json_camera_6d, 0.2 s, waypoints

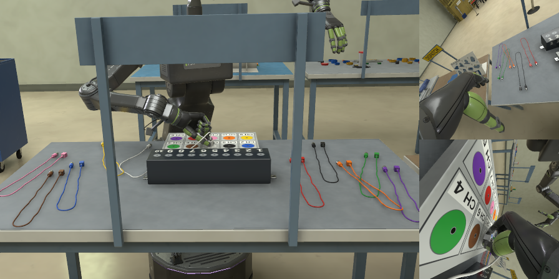R -2 10 1485, 70 69 -15, 45 -26 85, 2, tips 15 36 124, 15 60 126, 6 46 63, -10 43 56, -22 42 51. L 437 -342 1623, 2 95 31, -36 -28 89, 96, tips 15 12 123, 21 -106 124, 4 -106 125, -13 -107 122, -28 -104 102. Base. Camera 530, -2 -95 -31
{"right": {"position": [-0.002, 0.010, 1.485], "rotation": [-0.551, 0.671, 0.496, 0.447, -0.264, 0.855], "gripper": 0.002, "thumb": [0.015, 0.036, 0.124], "index": [0.015, 0.060, 0.126], "middle": [0.006, 0.046, 0.063], "ring": [-0.010, 0.043, 0.056], "little": [-0.022, 0.042, 0.051]}, "left": {"position": [0.437, -0.342, 1.623], "rotation": [-0.931, 0.131, -0.341, -0.365, -0.282, 0.888], "gripper": 0.096, "thumb": [0.015, 0.012, 0.123], "index": [0.021, -0.106, 0.124], "middle": [0.004, -0.106, 0.125], "ring": [-0.013, -0.107, 0.122], "little": [-0.028, -0.104, 0.102]}, "base": [0.000, 0.000, 0.000]}

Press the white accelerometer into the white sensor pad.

{"right": {"position": [-0.002, 0.012, 1.485], "rotation": [-0.554, 0.669, 0.496, 0.447, -0.264, 0.855], "gripper": 0.000, "thumb": [0.017, 0.058, 0.115], "index": [0.020, 0.036, 0.116], "middle": [0.006, 0.045, 0.063], "ring": [-0.010, 0.043, 0.056], "little": [-0.022, 0.042, 0.051]}, "left": {"position": [0.437, -0.342, 1.623], "rotation": [-0.931, 0.131, -0.341, -0.365, -0.281, 0.888], "gripper": 0.096, "thumb": [0.015, 0.012, 0.123], "index": [0.021, -0.106, 0.124], "middle": [0.004, -0.106, 0.125], "ring": [-0.013, -0.107, 0.122], "little": [-0.028, -0.104, 0.102]}, "base": [0.000, 0.000, 0.000]}
